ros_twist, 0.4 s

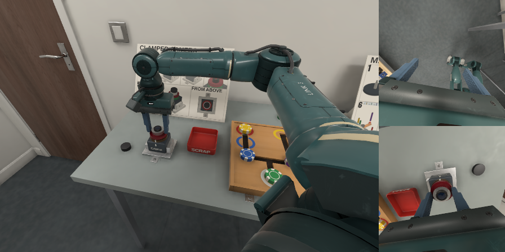R 495 -227 942, 0 0 -100, 71 70 0, 47. L 356 374 1072, 0 0 -100, 0 -100 0, 110. Base. Head -37 38. Camera 98 -52 1283, 62 -48 -62, -61 -79 0

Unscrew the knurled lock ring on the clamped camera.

right_twist: {linear: {x: 0.000, y: 0.000, z: 0.001}, angular: {x: -0.02, y: 0.00, z: -1.95}}
right_gripper: {position: 0.047}
left_twist: {linear: {x: 0.000, y: 0.000, z: 0.000}, angular: {x: 0.00, y: 0.00, z: 0.00}}
left_gripper: {position: 0.110}
cmd_vel: {linear: {x: 0.000, y: 0.000}, angular: {z: 0.000}}
head: {pan: 0.00, tilt: 0.00}
